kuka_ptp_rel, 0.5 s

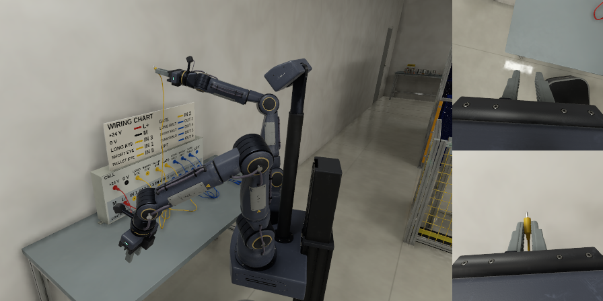R joints -37 10 -22 69 -84 16 64, 621 -237 735, 98 -6 18, -6 -100 0, 12. L joints 33 1 3 106 -3 47 -43, 407 409 254, 36 -7 -93, -20 -98 0, 26. Torso joints 531. Base. Camera -49 1029 890, 24 -90 -37, -96 -27 2

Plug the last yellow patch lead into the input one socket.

R: GRIP(0.0)
